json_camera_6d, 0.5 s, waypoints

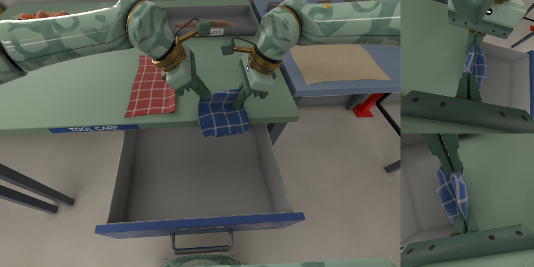R 100 -87 519, -29 55 79, -7 -83 55, 4. L 13 -102 483, 55 43 71, 8 83 -55, 3. Base. Head -3 56. Camera 1271, 0 -56 -83
{"right": {"position": [0.100, -0.087, 0.519], "rotation": [-0.954, -0.102, -0.282, -0.074, -0.832, 0.550], "gripper": 0.004}, "left": {"position": [0.013, -0.102, 0.483], "rotation": [0.829, -0.362, -0.427, 0.076, 0.829, -0.554], "gripper": 0.003}, "base": [0.000, 0.000, 0.000], "head": [-0.053, 0.979]}

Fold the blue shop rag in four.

{"right": {"position": [0.106, -0.121, 0.545], "rotation": [-0.954, -0.102, -0.281, -0.072, -0.833, 0.548], "gripper": 0.000}, "left": {"position": [0.019, -0.137, 0.508], "rotation": [0.829, -0.362, -0.427, 0.078, 0.830, -0.552], "gripper": 0.000}, "base": [0.000, 0.000, 0.000], "head": [-0.053, 0.978]}
